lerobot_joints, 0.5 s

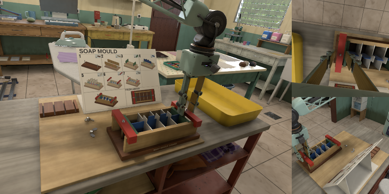R joints 16 66 41 0 73 73, 1065 -297 121, 0 0 -100, -100 -1 0, 44. Torso joints 155. Camera 562 -785 484, 46 77 -45, 88 -46 13
{"j1.pos": 16.1, "j2.pos": 66.3, "j3.pos": 40.6, "j4.pos": 0.2, "j5.pos": 73.0, "j6.pos": 73.2, "grip.pos": 25, "t1.pos": 154.8}

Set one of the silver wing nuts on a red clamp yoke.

{"j1.pos": 15.4, "j2.pos": 60.4, "j3.pos": 48.5, "j4.pos": 2.5, "j5.pos": 74.0, "j6.pos": 70.5, "grip.pos": 28, "t1.pos": 154.9}
